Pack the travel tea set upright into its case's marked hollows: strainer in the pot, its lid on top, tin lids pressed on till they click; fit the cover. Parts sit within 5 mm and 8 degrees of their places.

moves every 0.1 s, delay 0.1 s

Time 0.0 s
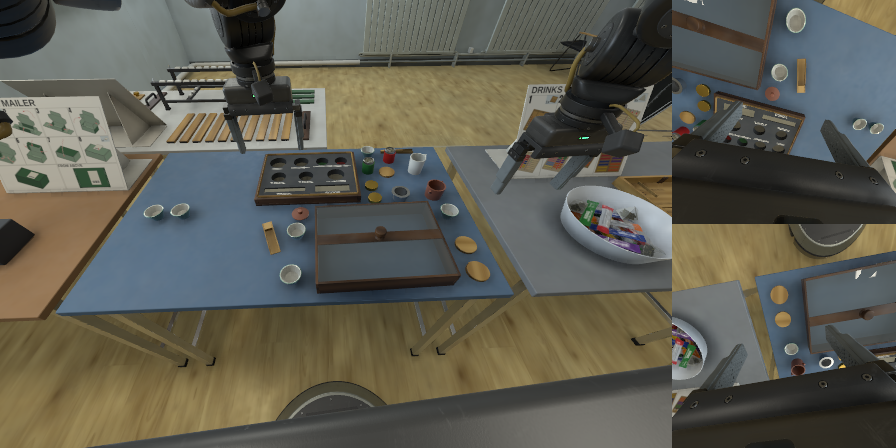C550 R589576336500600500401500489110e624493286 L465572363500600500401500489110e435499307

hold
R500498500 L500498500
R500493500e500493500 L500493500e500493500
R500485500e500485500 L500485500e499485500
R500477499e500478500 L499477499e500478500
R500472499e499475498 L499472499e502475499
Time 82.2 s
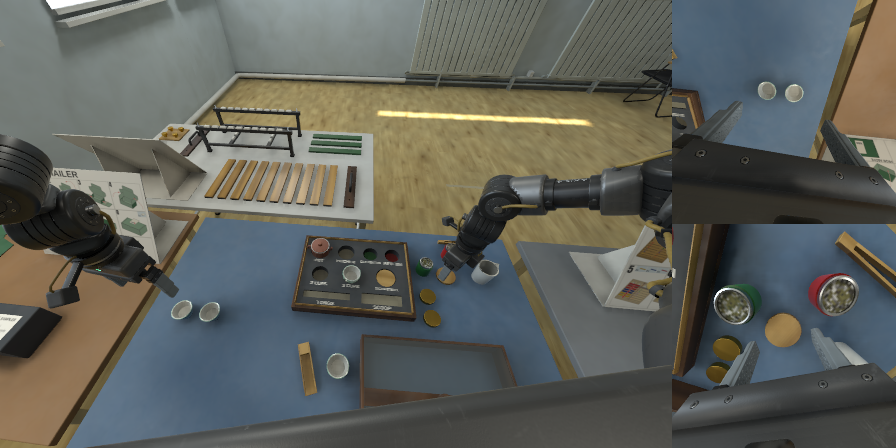C550 R586664341500600500580500560073e625556313 L400619307500600500402500521110e356523274

hold
hold
hold
R499505500
R498510500
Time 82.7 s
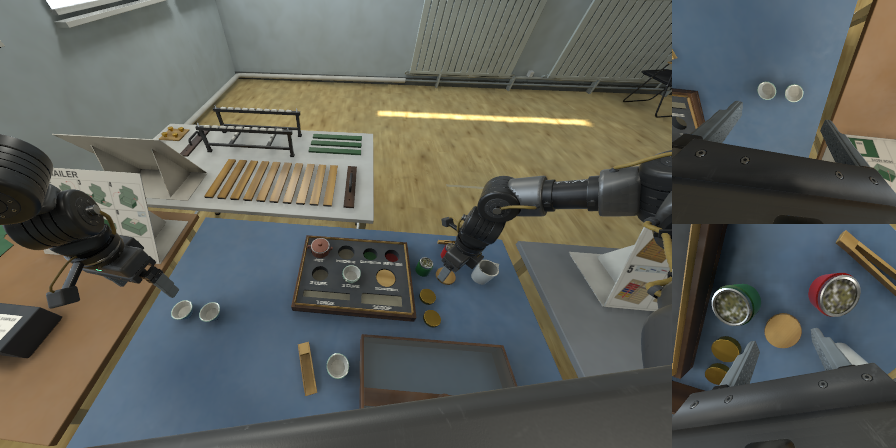C550 R586664341500600500580500560073e625557314 L400619307500600500402500521110e356523274

R498515500
R499515500
R500512500
R500508500
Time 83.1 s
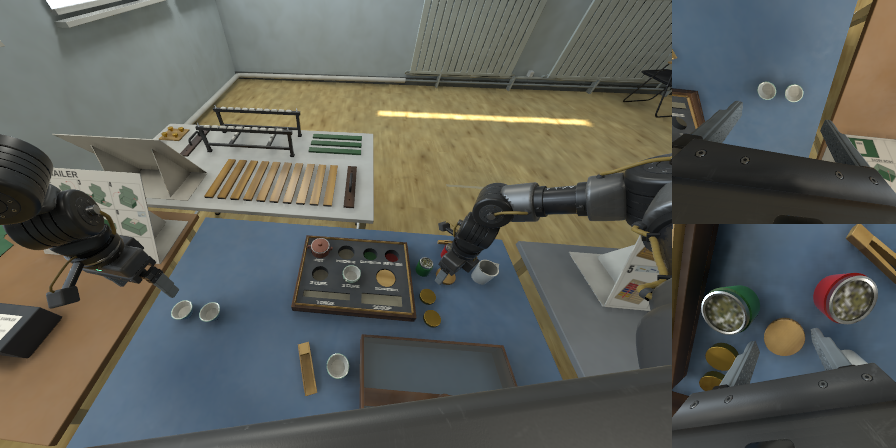C550 R585670341500600500580500560073e623560315 L400619307500600500402500521110e356523274

hold
hold
hold
R500500500500501500479
hold
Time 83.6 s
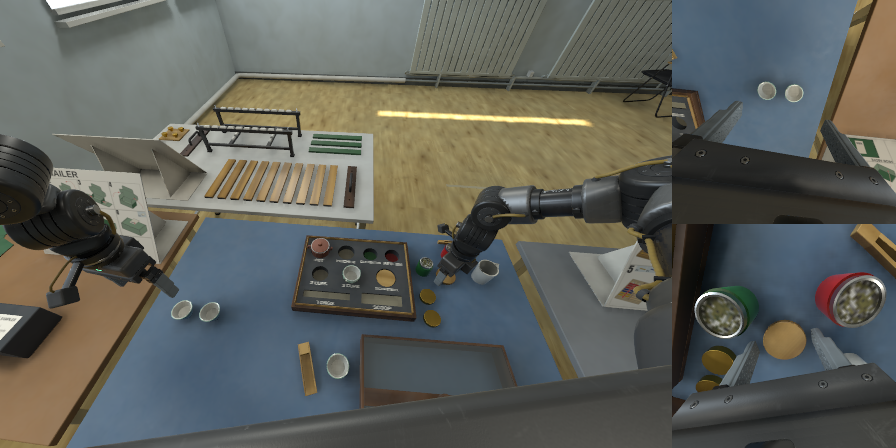C550 R585671341500600500580500560073e623561315 L400619307500600500402500521110e356523274

hold
hold
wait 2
R500500500500499500496
hold
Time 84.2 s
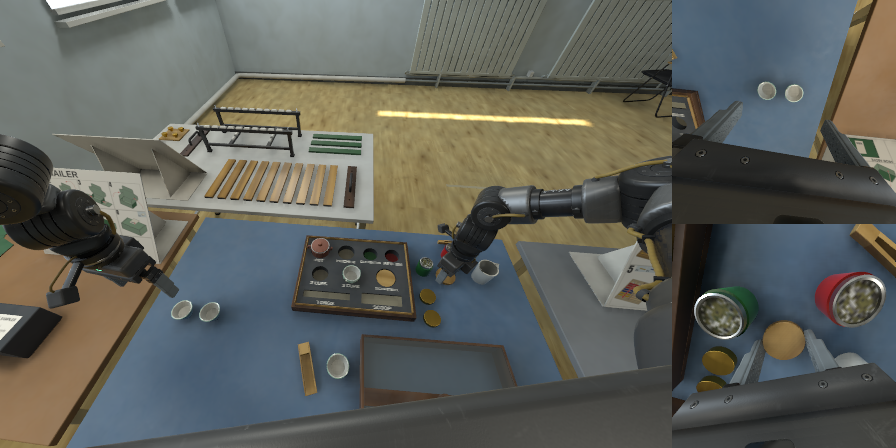C550 R585671341500600500581500559056e623561315 L400619307500600500402500521110e356523274

R500500500500500500500
hold
hold
R500492500
R500483500
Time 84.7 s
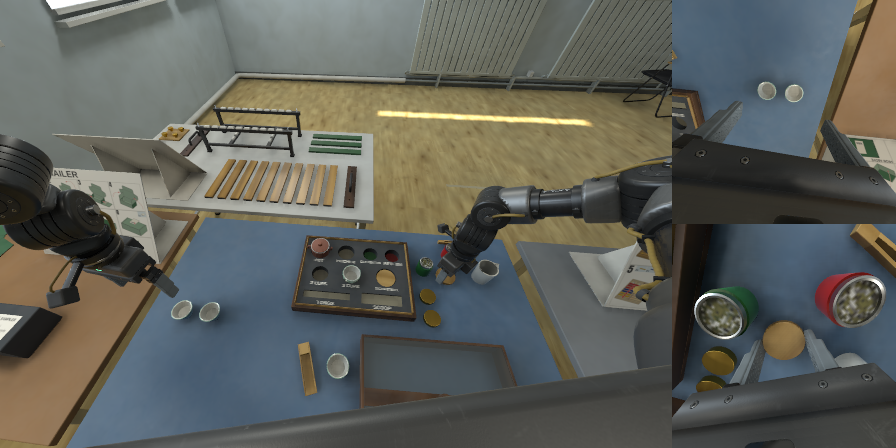C550 R585670341500600500580500559056e623561315 L400619307500600500402500521110e356523274

R499471500
R495464499
R481464498
R465470497e483482515
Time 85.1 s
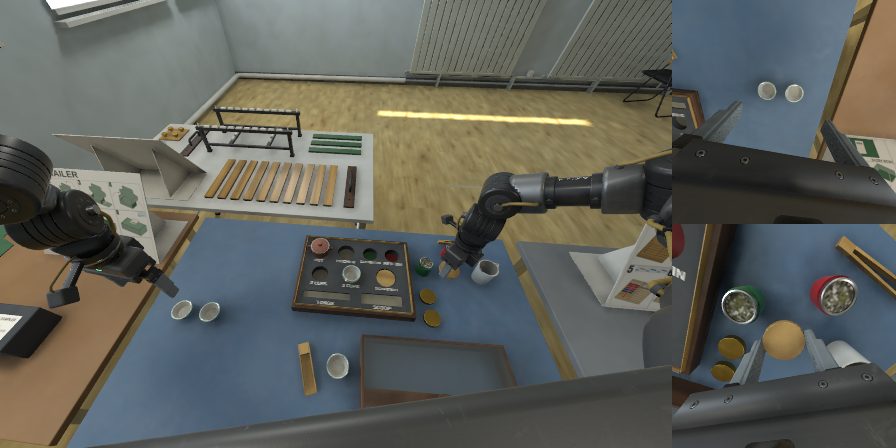C550 R583657341500600500580500559056e625553314 L400619307500600500402500521110e356523274

R451480496e470487523
R442486496e461492528
R438494494e455500529
R438498493e451503528
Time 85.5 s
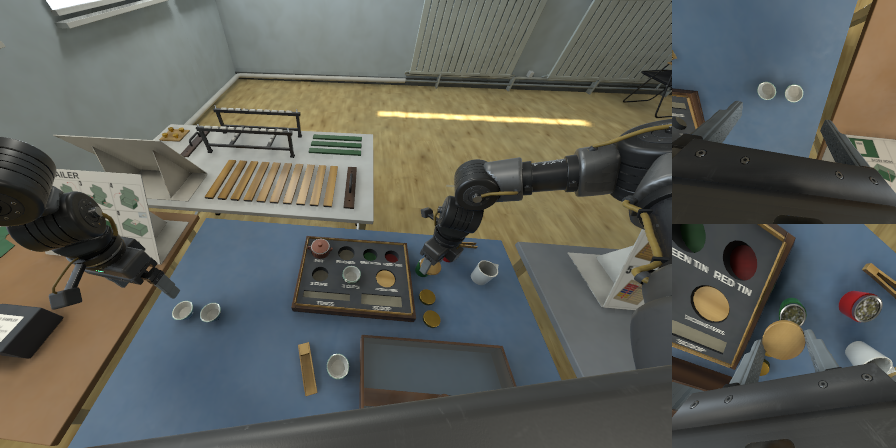C550 R562652339500600500580500559056e611551324 L400620307500600500402500521110e356524274

R441504494e449507525
R446508495
R458513496500501500500
R471517497
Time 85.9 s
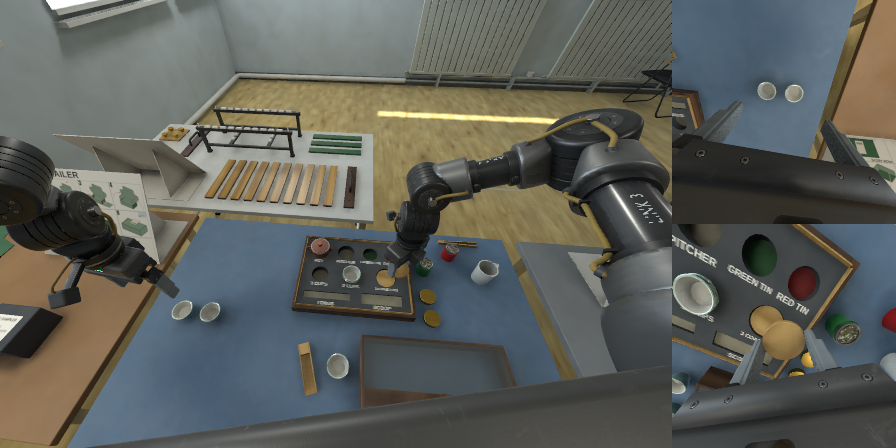C550 R541655337501600499581500559056e592554332 L400620307500600500402500521110e356524274

R486517498
R495515499
R501508500
hold
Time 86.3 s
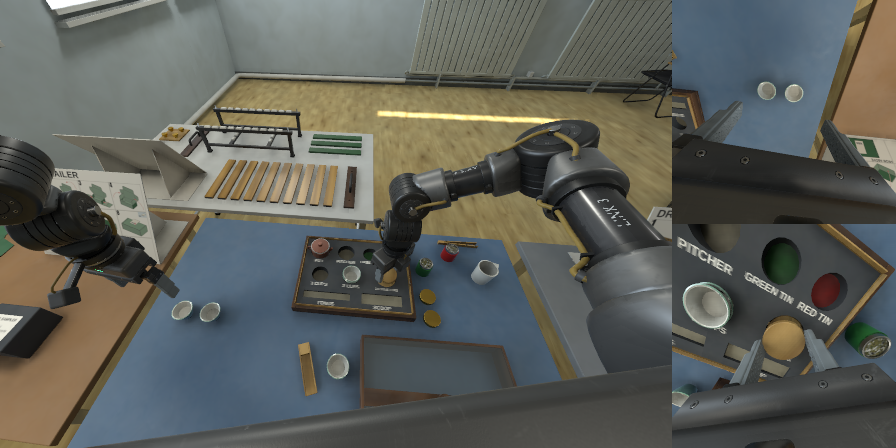C550 R537660337500600500581500559056e588559333 L400620307500600500402500521110e356524274

R500500500
hold
hold
hold
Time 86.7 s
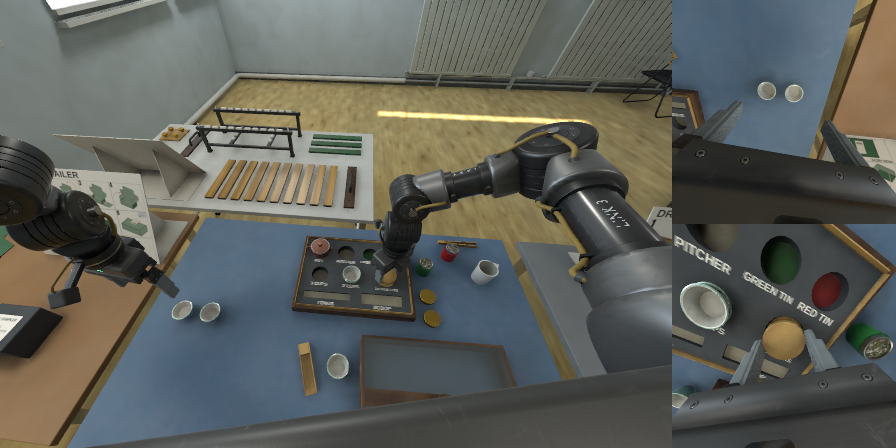C550 R537661337500600500581500559056e588559333 L400620307500600500402500521110e356524274

hold
R500503500
R500506500
R500509500
R501509500
R501508499
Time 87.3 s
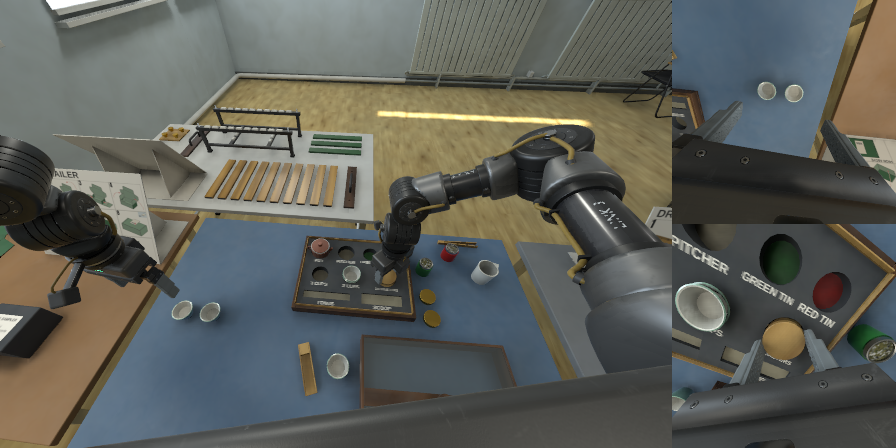C550 R537663337500600500581500559056e588561333 L400620307500600500402500521110e356524274

R500505499
R500502500
hold
hold
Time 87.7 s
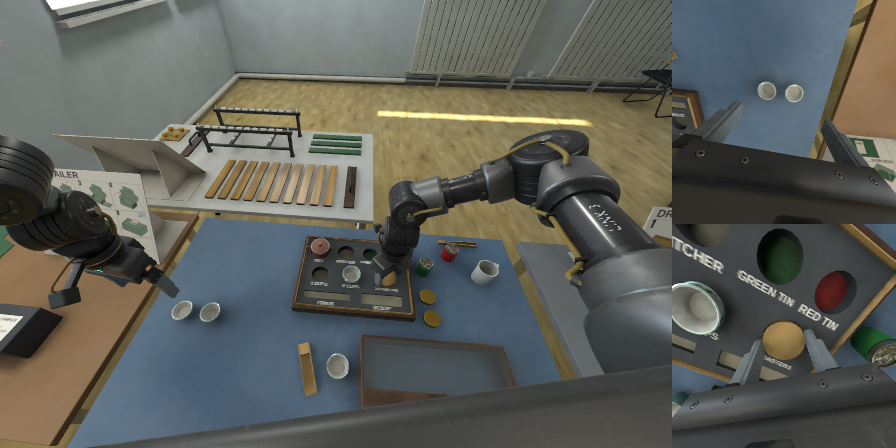C550 R537665337500600500581500559056e588562333 L400620307500600500402500521110e356524274

hold
R500500500500500500510
hold
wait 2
R500497499
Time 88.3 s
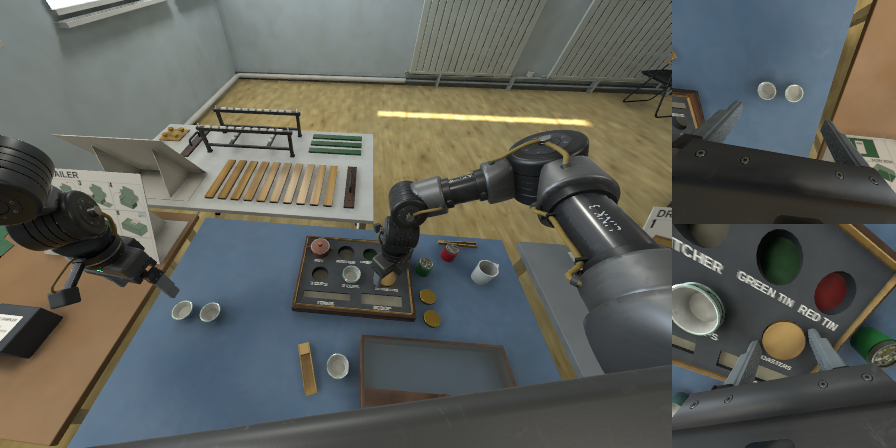C550 R537665337500600500581500559066e588562333 L400620307500600500402500521110e356524274

R500491499
R503486499
R508484497500499500500
R518486492500497500495
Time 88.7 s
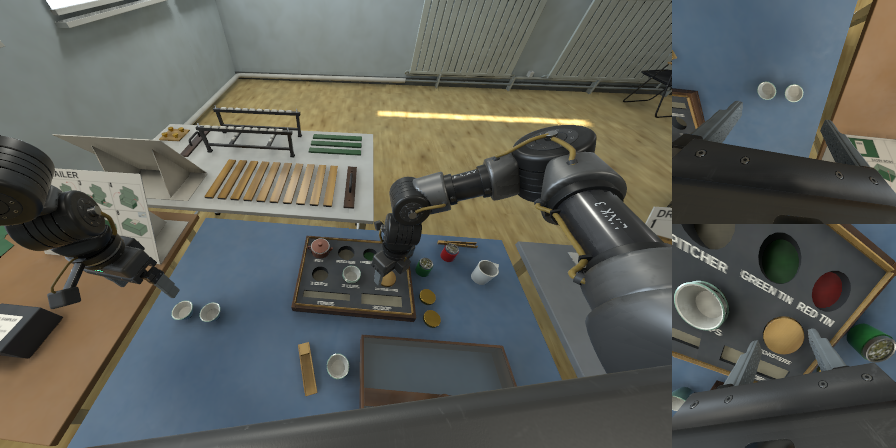C550 R539660336500600500580500559066e590559333 L400620307500600500402500521110e356524274

R531489487500496500500
R542493483500495500500e542491485
R548497480500494500500e545493481
R547500480500494500500e545497478
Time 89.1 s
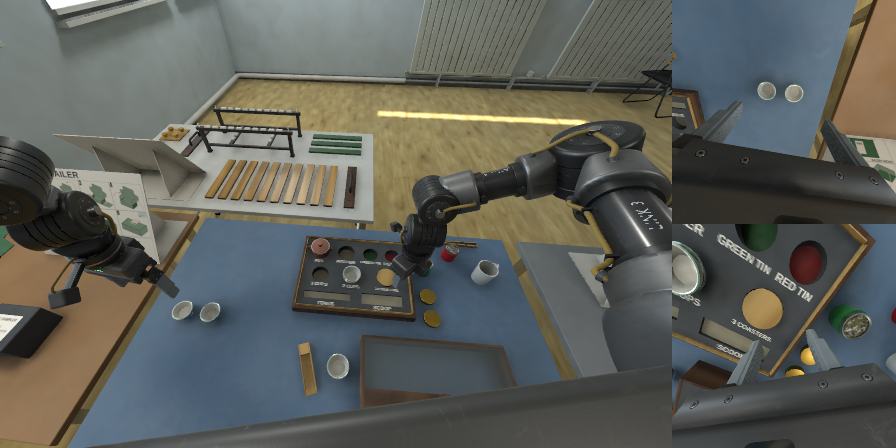C550 R553657330500600500577500564061e604556327 L400620307500600500402500521110e356524274

R541504482500495500500e541501478
R532508486500496500500e531502482
R521512491500497500500e519505488
R511513496
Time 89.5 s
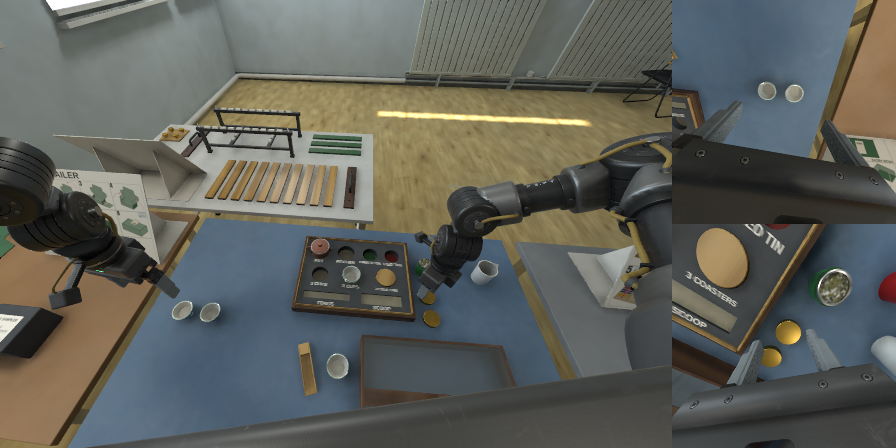C550 R566660325500600500573500569061e616557320 L400620307500600500402500521110e356524275

R505513498
R501509500
hold
R499501500
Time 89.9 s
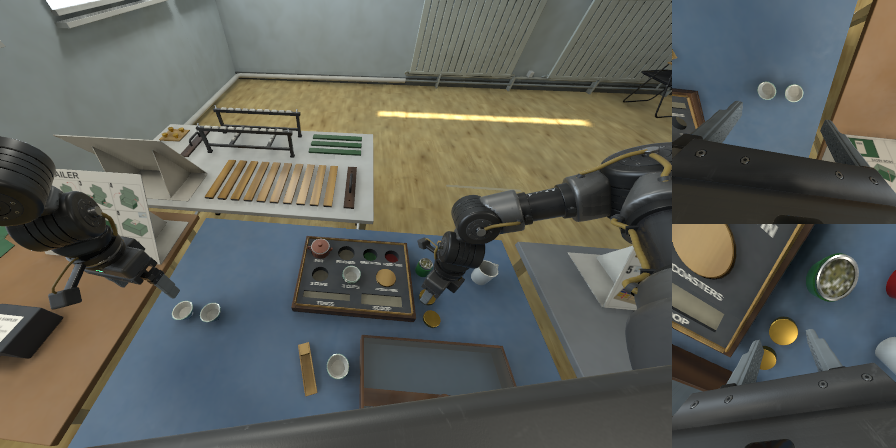C550 R567664324500600500572500569061e617559319 L400620307500600500402500521110e356524274

hold
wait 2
R500505500
R500511500
R500515500
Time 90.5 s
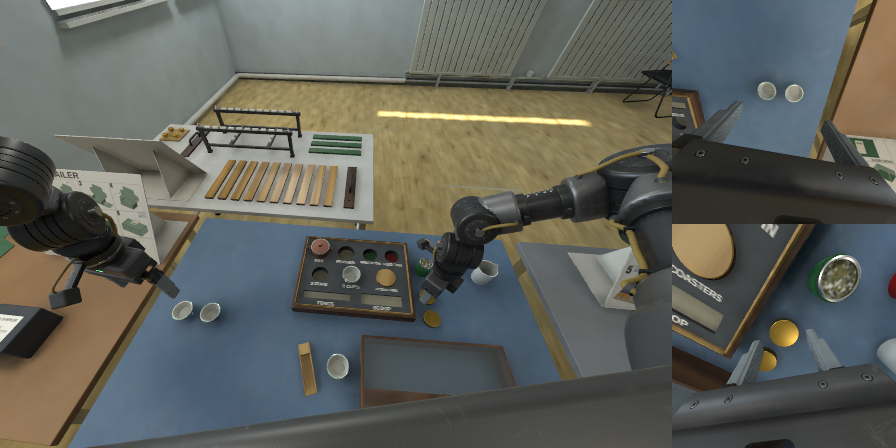C550 R567666324500600500572500569061e617561320 L400620307500600500402500521110e356524275

R500516500
R500513500
R500509500
R500504500
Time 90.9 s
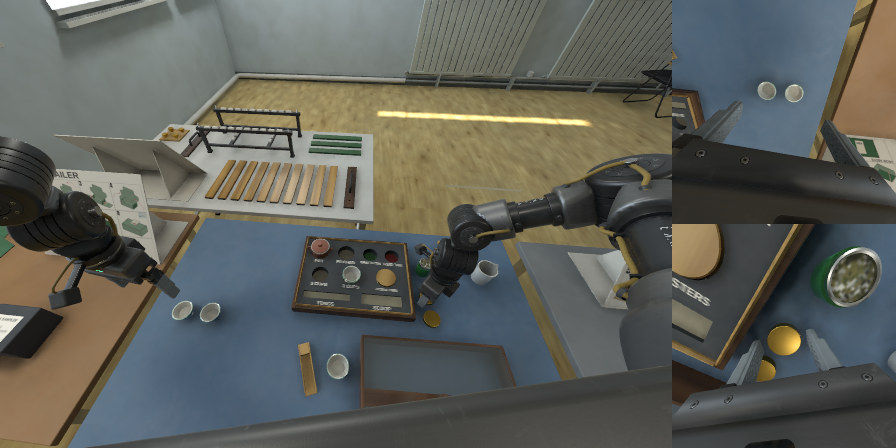C550 R567671324500600500572500569061e616565320 L400620307500600500402500521110e356524274

hold
hold
R500500500500500500474
hold
hold
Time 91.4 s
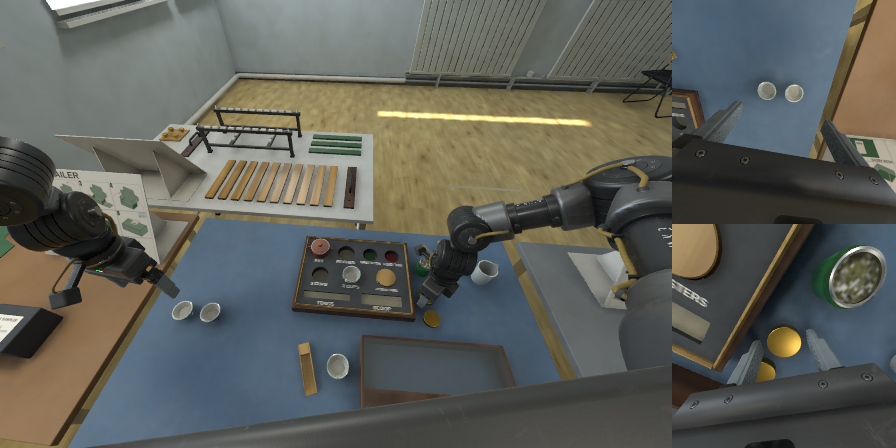C550 R567672324500600500572500569052e616565320 L400620307500600500402500521110e356524274

hold
hold
hold
R500493500
R500485502
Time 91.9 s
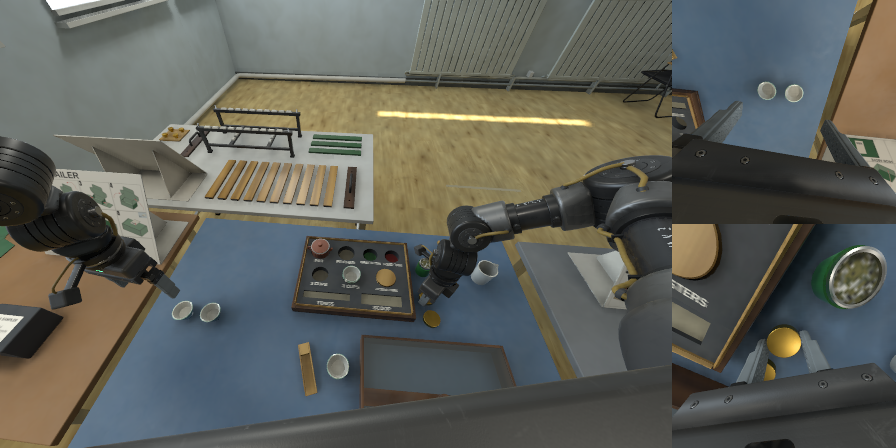C550 R567671324500600500572500569044e616565320 L400620307500600500402500521110e356524274

R501473511
R502465522
R503462534
R503466540
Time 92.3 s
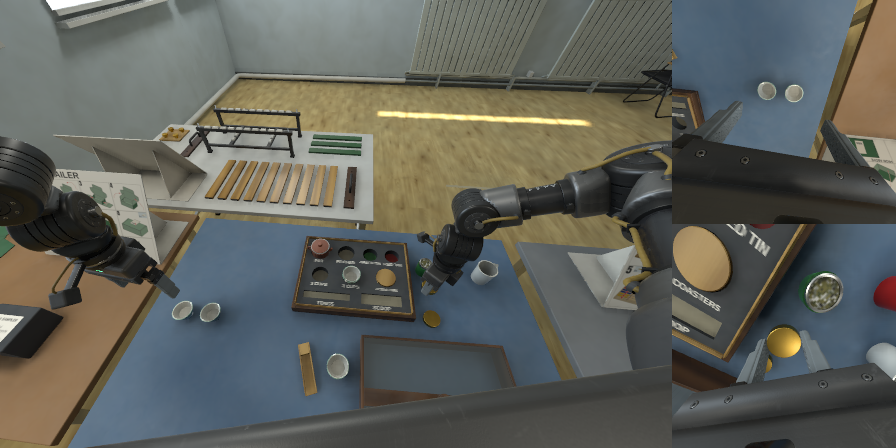C550 R568659332500600500572500569044e617556320 L400620307500600500402500521110e356524275

R503474539e494477505
R503482534
R502492524500500500500
R502501515
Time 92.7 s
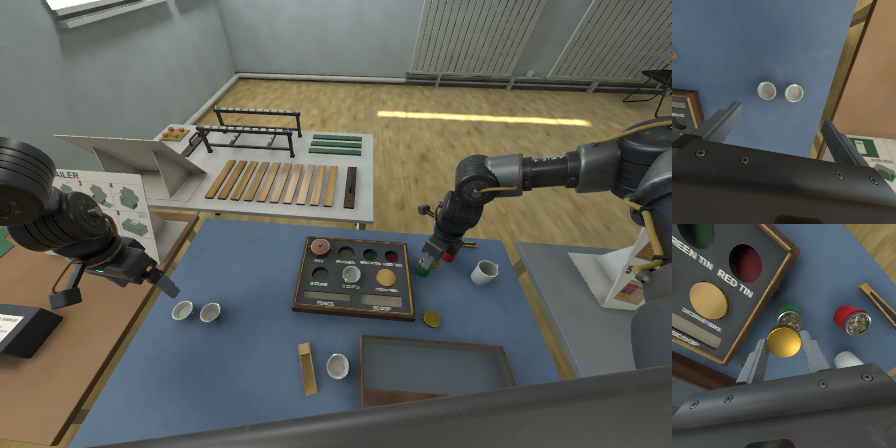C550 R569651345500600500572500569044e615550321 L400620307500600500402500521110e356524274

R501507507
R500510502
R500507500
R500503500
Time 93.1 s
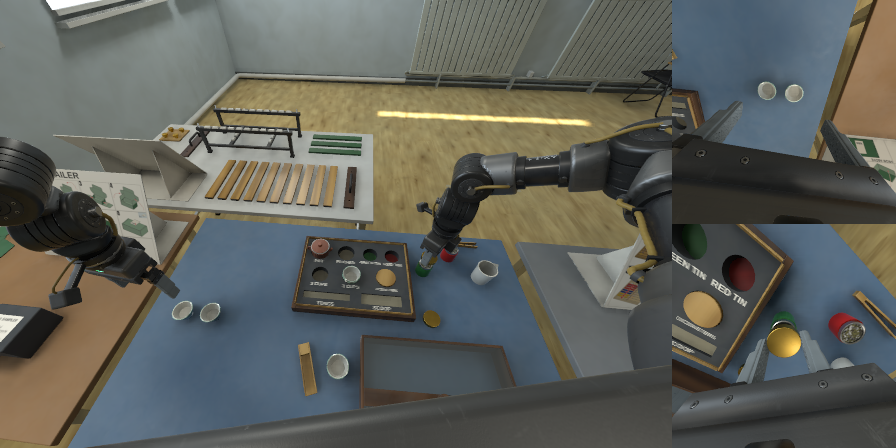C550 R569654347500600500572500569044e614552322 L400620307500600500402500521110e356524274

hold
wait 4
R500505499
R500510499
R500514499
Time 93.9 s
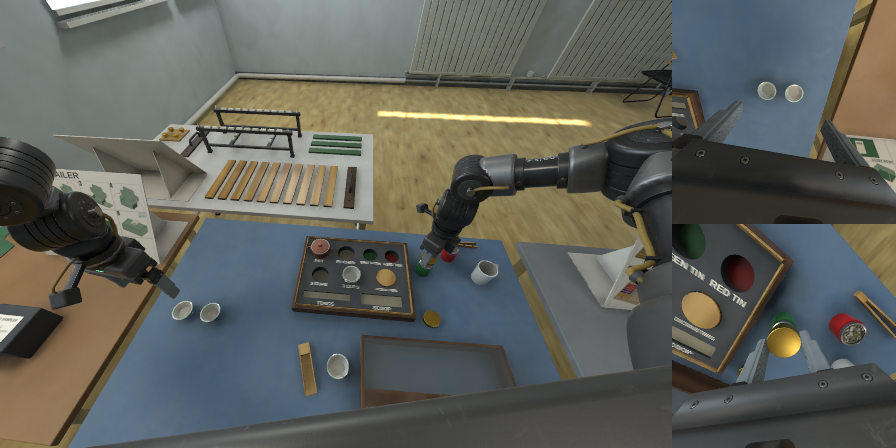C550 R569655347500600500572500569044e613553322 L400620307500600500402500521110e356524275

R501514499
R501511499
R500508500
R499506500
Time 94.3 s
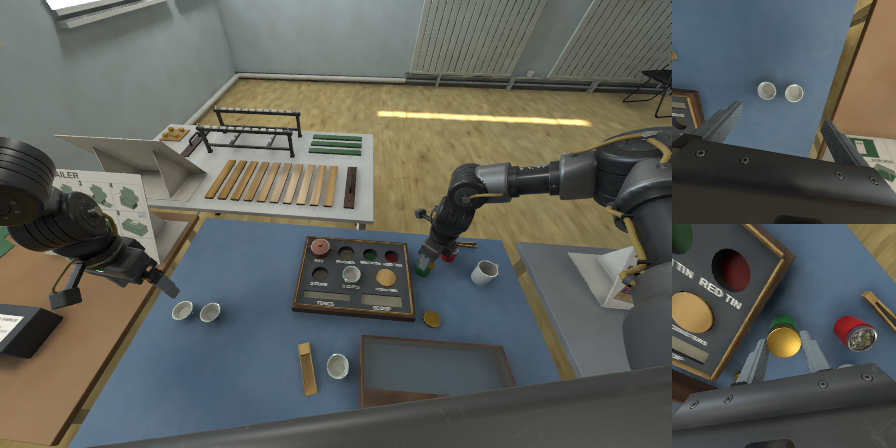C550 R569660347500600500572500569044e613556323 L400620307500600500402500521110e356524274

R500506499
R500506500
R500509500
R500511500
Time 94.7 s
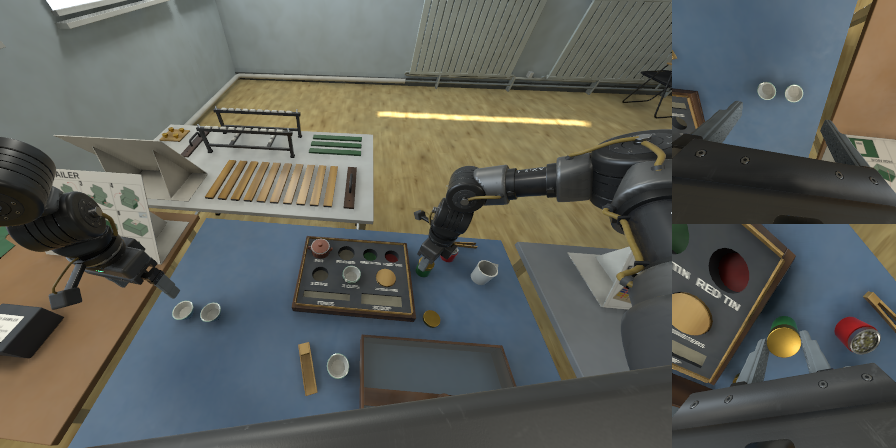C549 R569661347500600501572500569044e613557323 L400620307500600501402500521110e356524275

R500512499
R500511499
R501510499
R501509499
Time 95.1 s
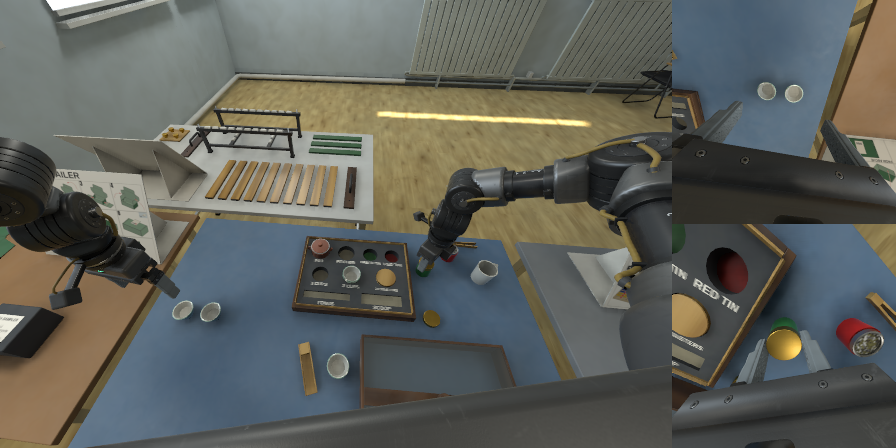C550 R569663347500600501572500569045e612558323 L400620307500600500402500521110e356524275

R501509499
R501510499
R501511499
R500511499
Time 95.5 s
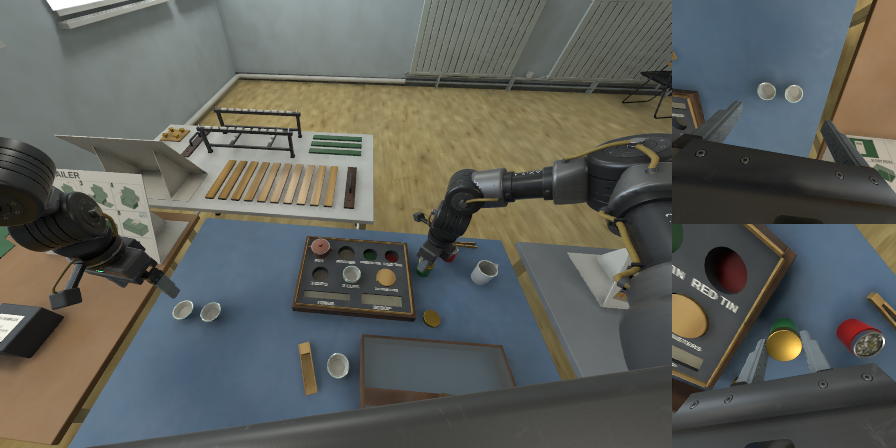C549 R569663347500600501572500569044e613558324 L400620307500600501402500521110e356524275

R500512499
hold
hold
hold
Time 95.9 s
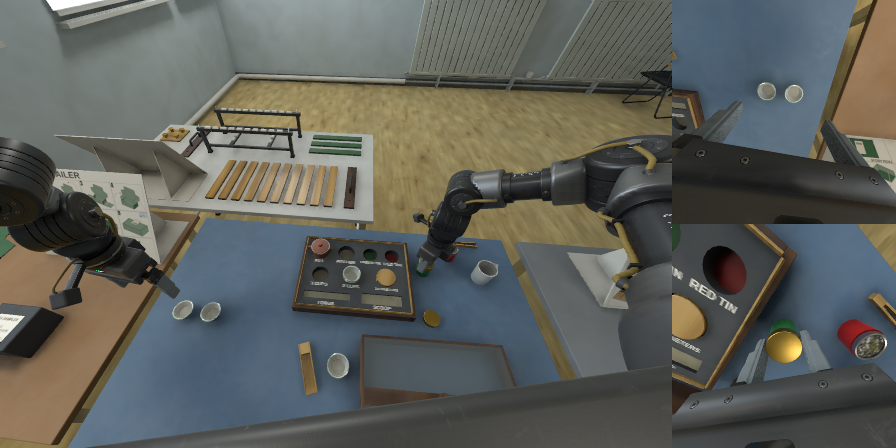C550 R569664347500600501572500569045e612559323 L400620307500600501402500521110e356524275

hold
R500501499
R500493499
R495480501
R488467503
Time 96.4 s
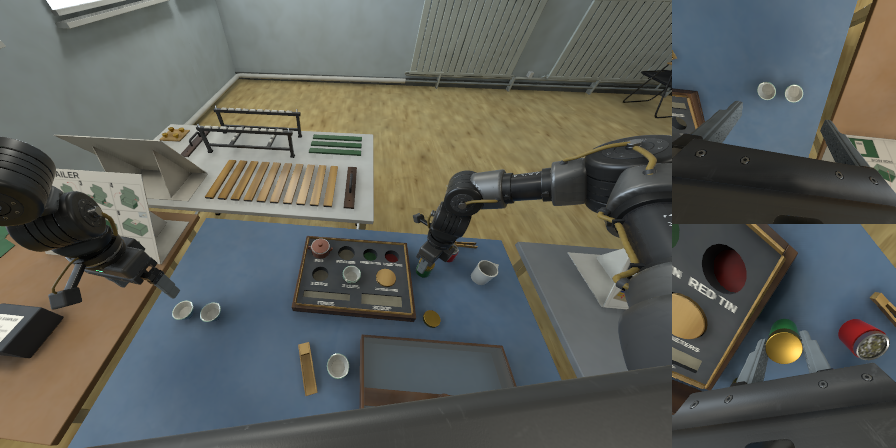C550 R568661347499600500572500569044e612557322 L400620307500600500402500521110e356524274

R475464506e484476510
R463468509
R453477513499501500500
R449485514
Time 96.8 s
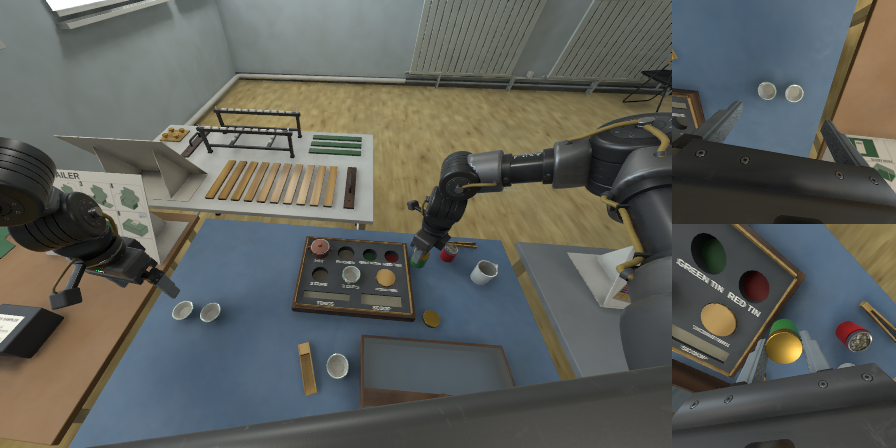C550 R558650350500600500572500569044e603550328 L400621307500600501402500521110e356524275

R448491514
R449495513500501500500
R452500512
R459505510
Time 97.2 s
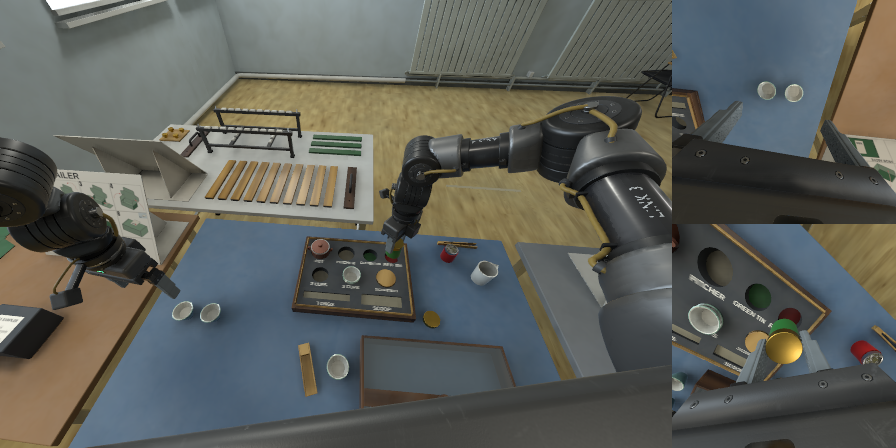C550 R538647355500600499574501568044e585550334 L400621307500600500402500521110e356524275

R470510508
R482514505
R493514502
R499512501
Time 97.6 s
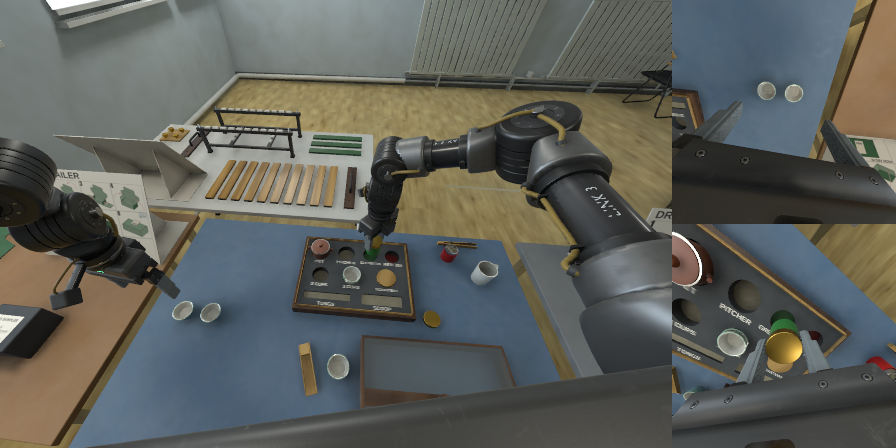C550 R527652358500600499574501568044e576554336 L400621307500600500402500521110e356524275

hold
hold
R499500500
hold
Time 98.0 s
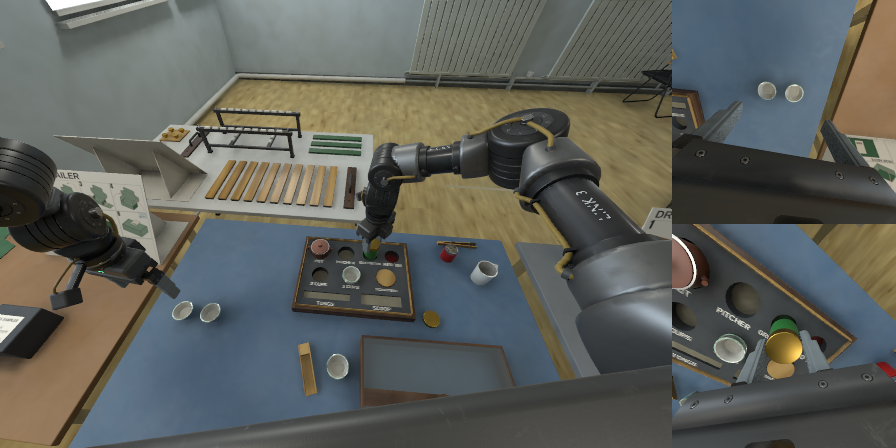C550 R527654358500600499574501568044e576555336 L400621307500600500402500521110e356524275

hold
hold
hold
R500503500
R500508500
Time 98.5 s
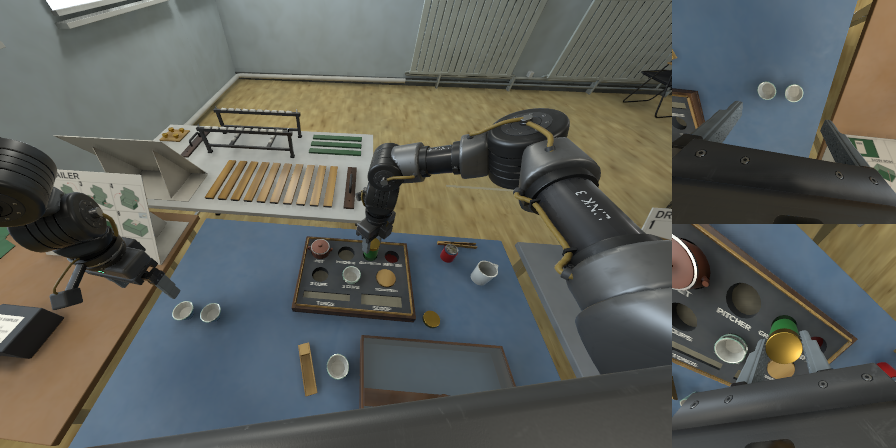C550 R527654358499600499574501568044e576555336 L400621307500600500402500521110e356524275

R500513500
R500516500
R501515500
R501513500e497506500
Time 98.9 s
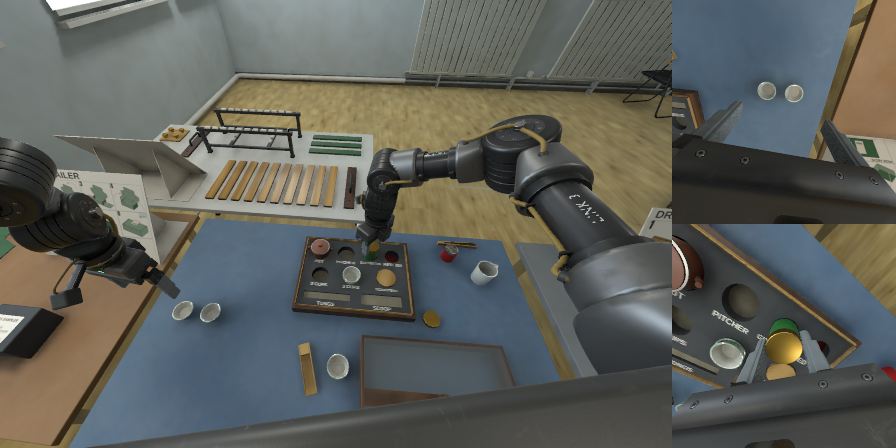C550 R527659358500600499574501568044e574559336 L400621307500600500402500521110e356524275

R500508500
R500505499
R500502500
hold
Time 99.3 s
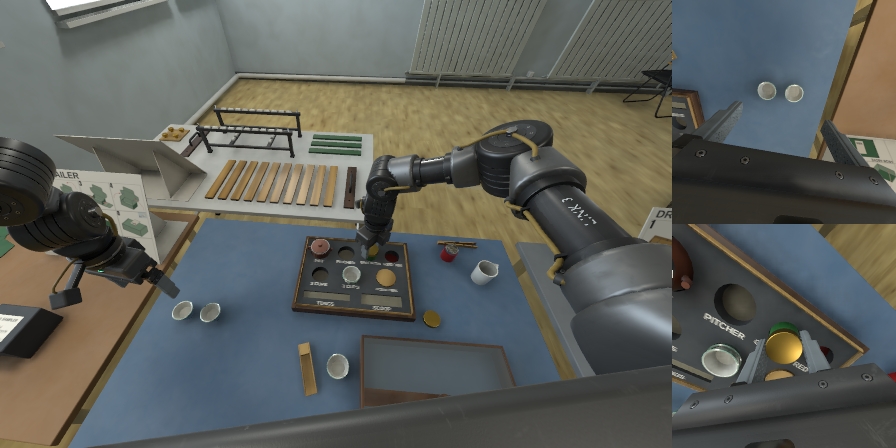C550 R527662358500600499574501568044e574560336 L400620307500600500402500521110e356524274

hold
hold
R500500499500501500510
hold
hold
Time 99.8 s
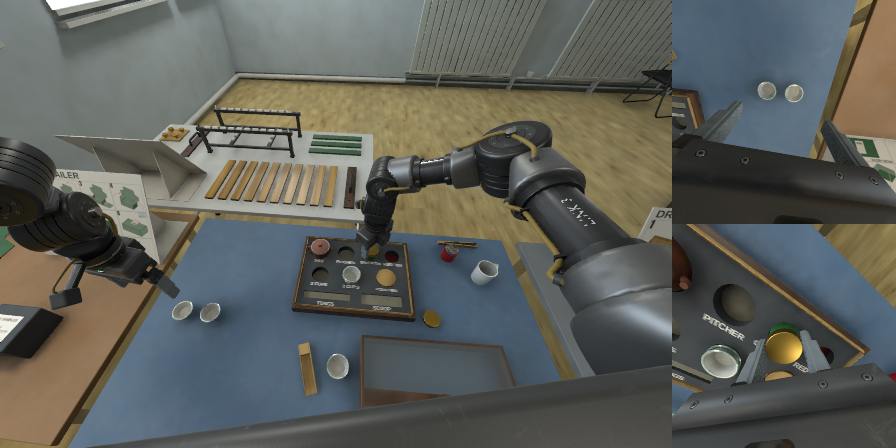C550 R527662358500600499574501567054e574560336 L400620307500600500402500521110e356524275

hold
R500496500
R500490500
R501481501500499500500
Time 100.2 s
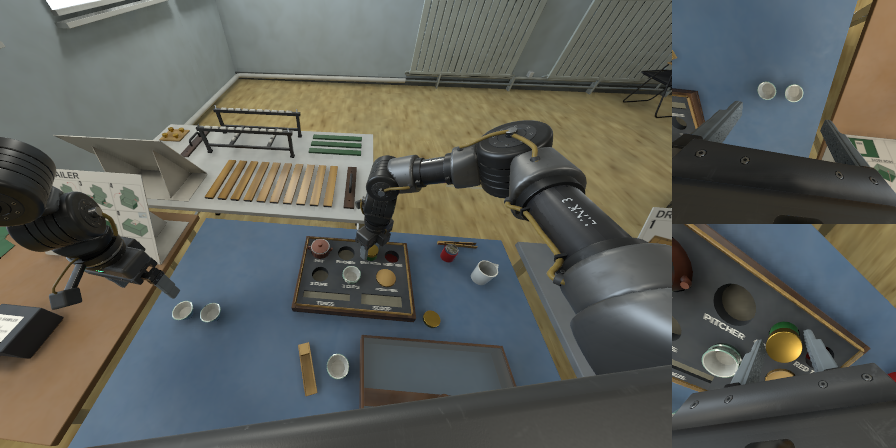C550 R527660358499600499574501567054e574559336 L400620307500600500402500521110e356524274

R503475501
R512474502500497500474
R526477504500493500500
R541483507500489499500
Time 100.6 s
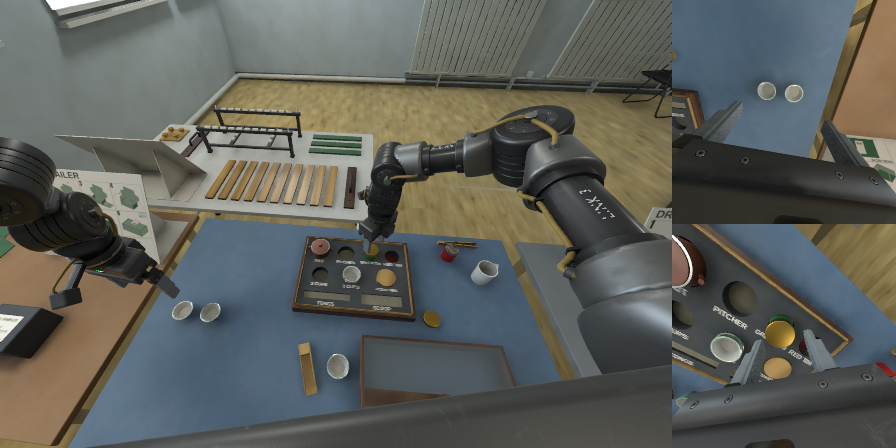C550 R532651359500600500571500571052e580552335 L400620307500600500402500521110e356524275

R551489510500487500500
R556495510500486500500
R558498511500485500500
R558500511500484500500e534491487
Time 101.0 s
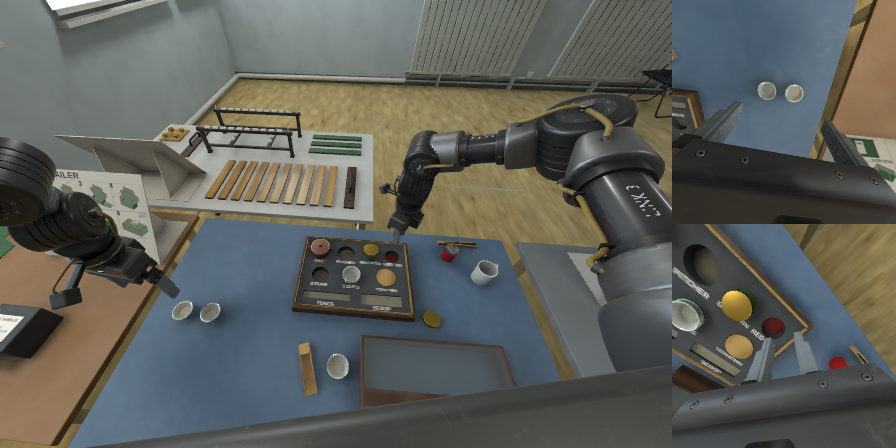C550 R552648363500600500556500583028e595548331 L400620307500600500402500521110e356524274

R558502511500484500500
R557504510500485499500
R556506510500485499500e529506487
R557508511500485500500e526510487
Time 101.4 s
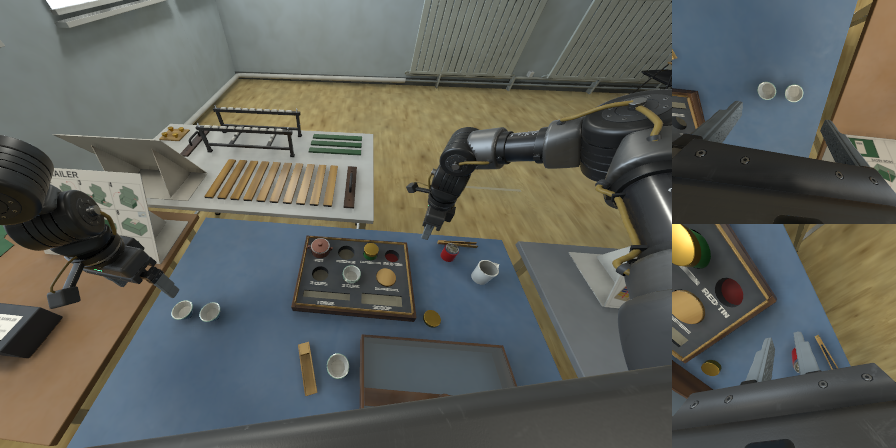C550 R575649367500600500538500593028e607546326 L400620307500600500402500521110e356524274

R558511511500485500500e525513488
R555513511500486500500e518514489 Le500499500
R552517509501486499500e514515492
R542520508501488500500e508517496
